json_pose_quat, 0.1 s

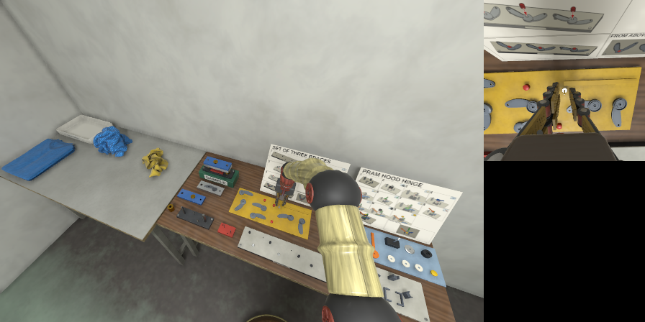R 599 401 57, 0 0 -100, 29 -96 0, 19. Base. Camera 43 246 975, 54 41 -74, 61 -79 0
{"arm": {"position": [0.599, 0.401, 0.057], "rotation": [0.002, -0.989, -0.148, -0.001], "gripper": 0.019}, "base": [0.000, 0.000, 0.000]}

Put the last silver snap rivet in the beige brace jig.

{"arm": {"position": [0.599, 0.401, 0.055]}}
